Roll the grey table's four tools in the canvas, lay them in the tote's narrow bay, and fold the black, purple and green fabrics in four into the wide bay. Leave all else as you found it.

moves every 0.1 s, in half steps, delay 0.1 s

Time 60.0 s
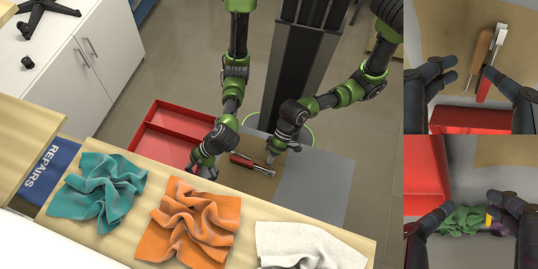C561 R482767352490593464597501476039t500472645i512528646m488528646e517733451 L547771380483598506467500406034t500526646i512474647m488475646e637732434

R528516446492500501500t500513496i500490498m500490498 L550502519497496492500
R524520445492500501500t500502500i500499500m500499500 L550502518498498490500
R518522444492500501500t500509498i500493499m500493499 L550500518498498490500
R510524445t500494502i500503501m500503501 L548500517497496492500
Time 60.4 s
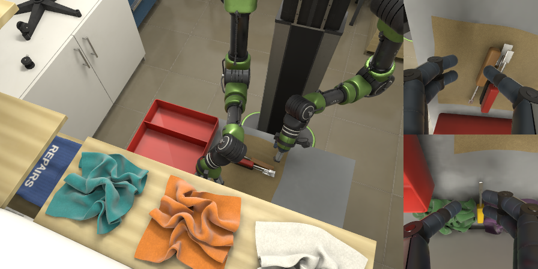C561 R487770341489591459597501476025t500480643i512522645m488522645e517732445 L556772382488599504469500405034t500526646i512474647m488475646e643731437

R504528446496500499500i500502501m500502501 L548500517497496492500
R498528445496500499500 L548500519497496492500
R496532447496500501500t500497501 L548500519498496490500
R494532447496500501500 L548502519498496490500
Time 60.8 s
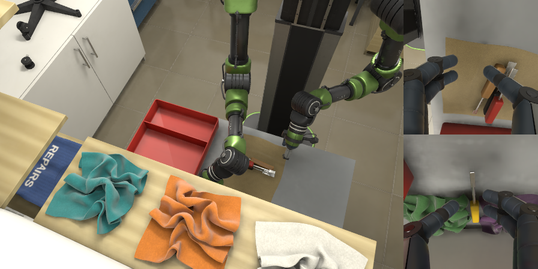C561 R488775331489590457597500476032t500475645i512524646m488524646e517730437 L565772385493600502471500404034t500526646i512474647m488475646e650728440

R493530448 L546502517497498492500
R494524457496500499500 L540502516497498493500
R496518469 L530500513499498496500
R498510484
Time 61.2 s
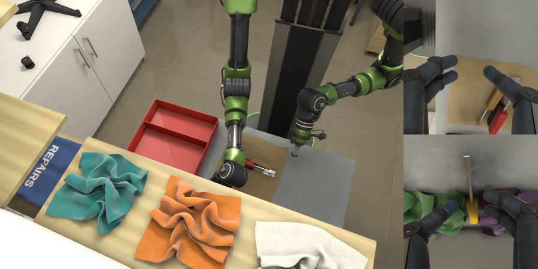C561 R487780321489589455597500476034t500474645i512525646m488525646e516726428 L573772388498600500473500404034t500526646i512474647m488475646e656726442

L507498505500500498500
hold
L500500502
hold
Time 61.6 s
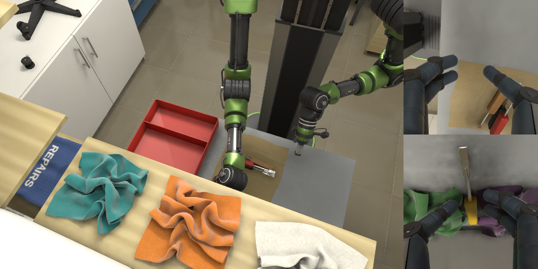C561 R486782319489588455597500476034t500474645i512525646m488525646e516725426 L575772389500600500474500404034t500526646i512474647m488475646e658725443

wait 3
R498498500 L498500502
hold
hold
L500500502
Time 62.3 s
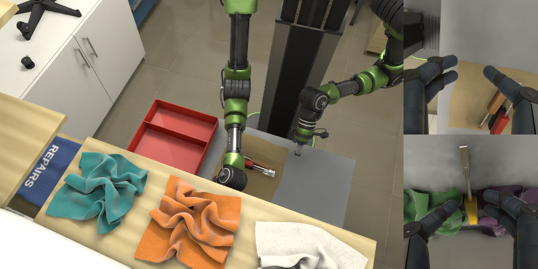C561 R486782319489588455597500476034t500474645i512525646m488525646e516725426 L575772388500600500474500404034t500526646i512474647m488475646e657725442

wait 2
R501500496t500502500i500499500m500499500
R499504490502500500500t500506498i500496499m500496499
R497506481504502501500t500502500i500499500m500499500
R496508475504502499500t500499500
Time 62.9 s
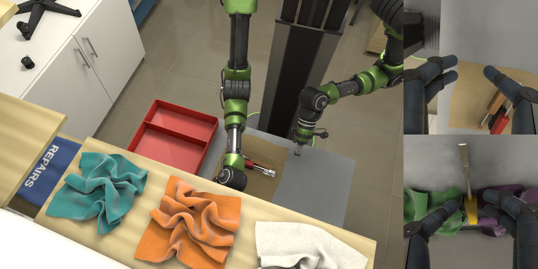C561 R486782318489589455597500476031t500476645i512524646m488524646e516725425 L575772388500600500474500404034t500526646i512474647m488475646e657725442

R496510471504502499500
R494510471504500499500
R494508471506500499500
R494510471506500499500
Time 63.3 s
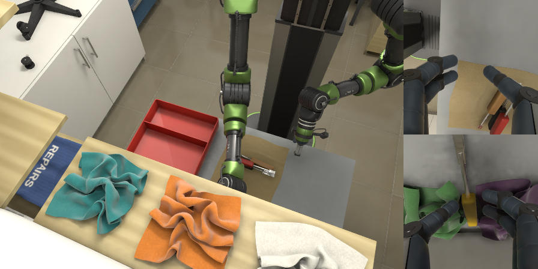C561 R485784313489590458597500475031t500475645i512523646m488523646e515721418 L575772388500600500474500404034t500526646i512474647m488475646e657725442

R494510471508500497500
R494510473510500498500
R495506477510500498500
R496504483
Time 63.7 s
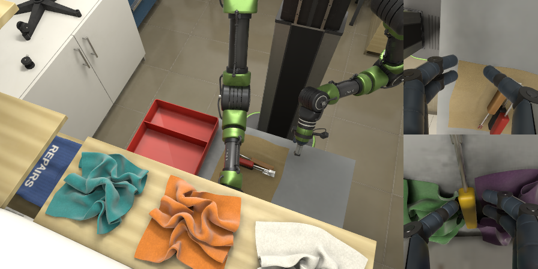C561 R484786308490592462597500475031t500475645i512523646m488523646e514715408 L575772388500600500474500404034t500526646i512474647m488475646e657725442

R497502492504500499500
hold
hold
Rt500503500i500496500m500496500
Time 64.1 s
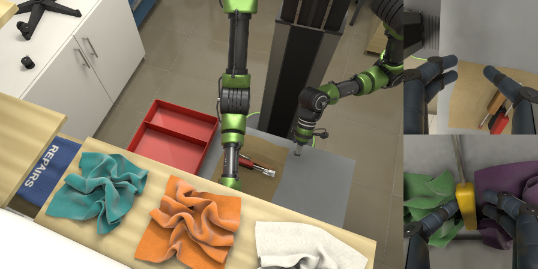C561 R484787305491593466597500475031t500475645i512523646m488523646e513710403 L575772388500600500474500404034t500526646i512474647m488475646e657725442

Rt500504500
Ri500496500m500496500
Rt500504500i500496500m500496500
Rt500504500i500496500m500496500
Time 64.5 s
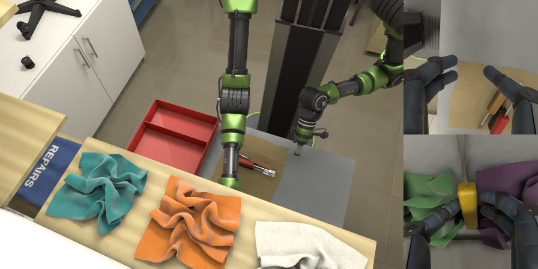C561 R483787305491594466597500475025t500478645i512520646m488520646e513710403 L575772388500600500474500404034t500526646i512474647m488475646e657725442

Rt500504500i500496500m500496500
R499498504t500499500i500496500m500496500
Rt500501500i500499500m500499500
Rt500509497i500494498m500494498
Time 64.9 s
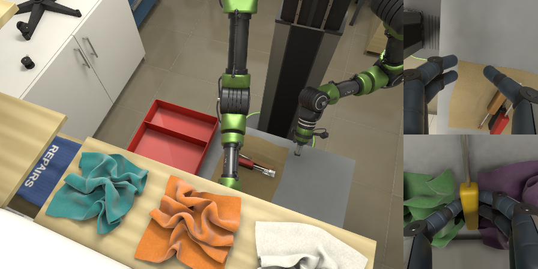C561 R484787305491593466597500475020t500480645i512517647m488517647e513710403 L575772388500600500474500404034t500526646i512474647m488475646e657725442

Rt500517493i500488495m500489495
Rt500522490i500484493m500484493
R498498502
hold
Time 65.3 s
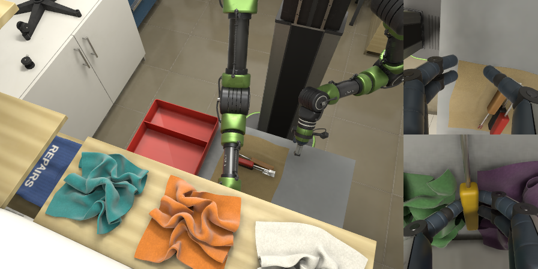C561 R483787306491594466597500475016t500482644i512516646m488516646e513711403 L575772388500600500474500404034t500526646i512474647m488475646e657725442

R496498501t500519492
hold
hold
hold
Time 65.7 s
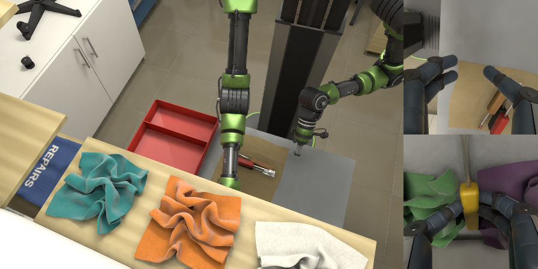C561 R483787305491594466597500475016t500483644i512516646m488516646e513710403 L575772388500600500474500404034t500526646i512474647m488475646e657725442

R503494519
R509490536
R516488559
R520488572
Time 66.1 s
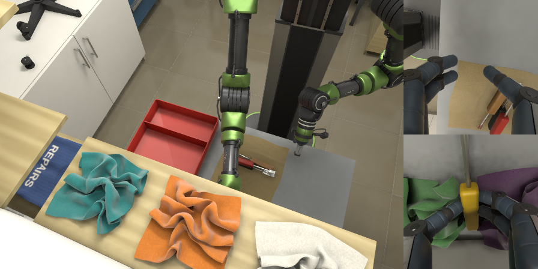C561 R484787309491594466597500475016t500483644i512516646m488516646e513713406 L575773388500600500474500404034t500526646i512474647m488475646e657725442

R520490582
R522492582
R524490582500498500500
R527484579500496500500
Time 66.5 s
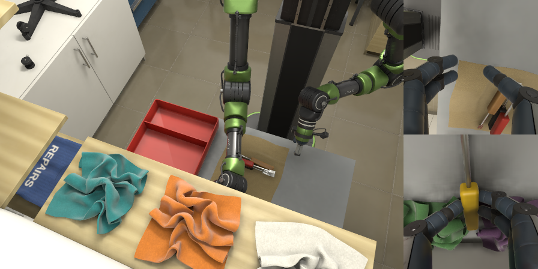C561 R488785323491593465597500475016t500483644i512516646m488516646e516723421 L575772389500600500474500404034t500526646i512474647m488475646e657725442

R531476575500490500500
R536466568500484500500
R541460565500480500500
R542458561500476500500
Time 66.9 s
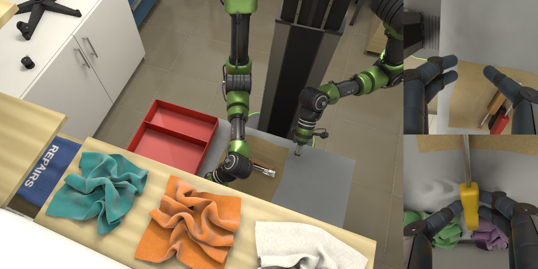C561 R494780335493593465598500481016t500483644i512516646m488516646e518729436 L575772388500600500474500404034t500526646i512474647m488475646e657725442

R544464561500472500500
R544470557500468500500
R545480553500464500500
R544490547500462500500
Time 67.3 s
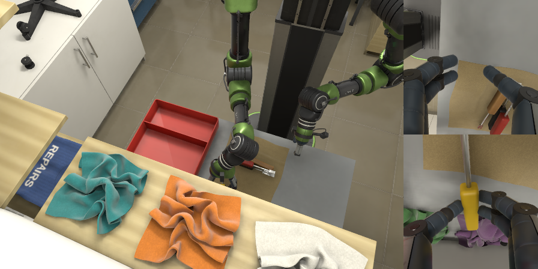C561 R502774346499593464600500499016t500483644i512516646m488516646e519732450 L575772388500600500474500404034t500526646i512474647m488475646e657725442

R542496543500462500500
R541498538500462498500
R541500538500462498500
R543500539500462500500
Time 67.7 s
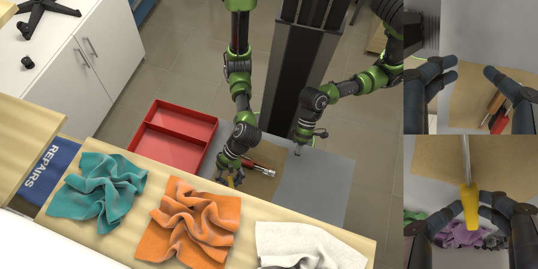C561 R510774353508593465598500522016t500483644i512516646m488516646e519734460 L575772388500600500474500404034t500526646i512474647m488475646e657725442

R543500541500462500500
R541500540500462500500
R541500538498462498500
R541500538498462498500
